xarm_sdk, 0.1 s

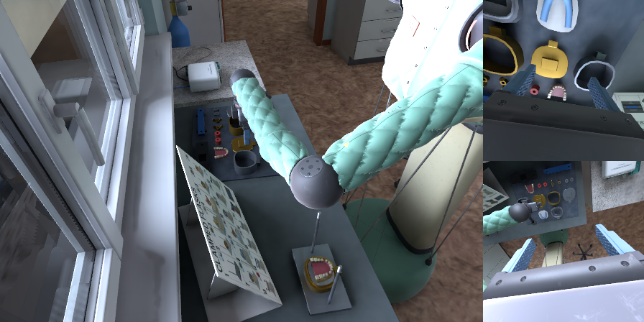R 634 -335 609, 0 0 -100, 0 -100 0, 110. L 651 -122 102, 0 1 -100, 6 100 1, 96. Camera 792 831 882, -9 -72 -69, -99 17 -4
right.set_servo_cartesian([633.5, -335.2, 609.2, -179.9, 0.1, 0.0])
right.set_gripper_position(850)
left.set_servo_cartesian([651.1, -122.2, 101.6, 179.6, -0.1, 176.8])
left.set_gripper_position(739)

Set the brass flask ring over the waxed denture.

right.set_servo_cartesian([633.5, -335.1, 609.1, -180.0, 0.1, 0.0])
left.set_servo_cartesian([648.0, -180.7, 102.9, 179.8, 0.1, 176.7])
